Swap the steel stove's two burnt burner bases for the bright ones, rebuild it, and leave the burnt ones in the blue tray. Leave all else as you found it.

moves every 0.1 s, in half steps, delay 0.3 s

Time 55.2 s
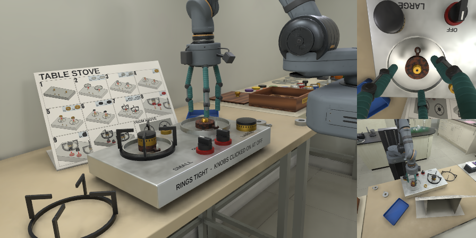C516 R518555474500600500500500400081e549440445

R498534501
R500526500
R500518500500500500460
R500508500500500500460
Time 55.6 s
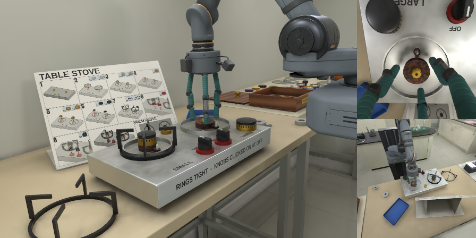C516 R518561474500600500499500400072e546442447

R500502500500498500460
R500500500500498500460
R500500500500498500490
R500500500500498500490
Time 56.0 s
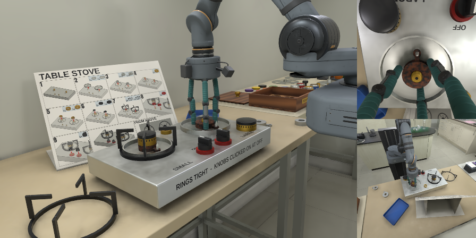C516 R518564474500600500499500400058e544444449

R500500500500498500490
hold
hold
hold
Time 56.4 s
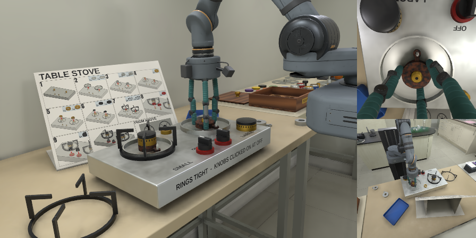C516 R518564474500600500500500400057e544444449

hold
R500486500
R500470500
R500456500
R502450503
R501456519
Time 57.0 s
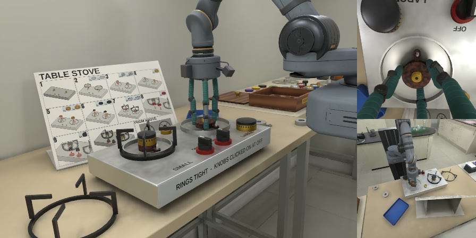C516 R518563474500600500501500400057e545443449

R502470538
R505488567500500500500
R508500592500498500500
R509508604
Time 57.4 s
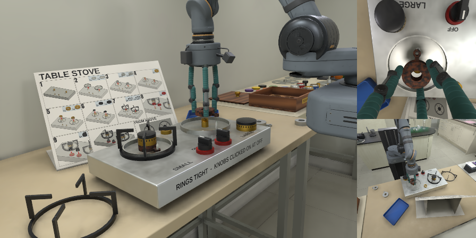C516 R518554475500600500501500400057e549440446

R507514605501498502500
R509518604
R508520602503498500500
R509520604501498502500
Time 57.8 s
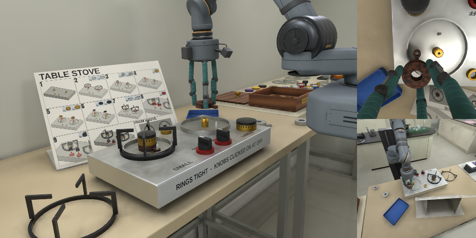C516 R520553493501600499502499400057e549443458

R508522602501498502500
R509524604501498502500
R509526601
R508528599503498500500
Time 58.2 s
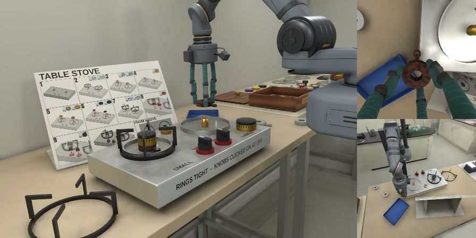C516 R522557515501600499503499400057e549450475

R508532599504496502500
R506532593
R506530586501498502500
R504522568
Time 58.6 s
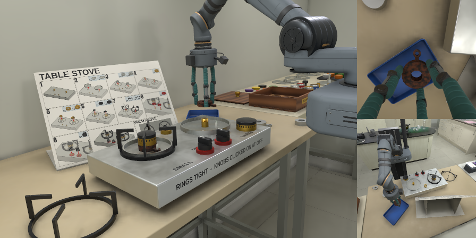C516 R524563537501600499504499400057e550462492

R502516545
R500506522
R499500506
hold
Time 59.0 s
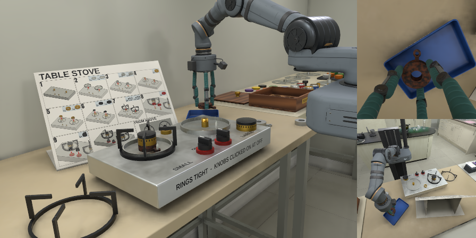C516 R526569555501600499506499400057e552477506

hold
R497502495
R494506492
R495520493
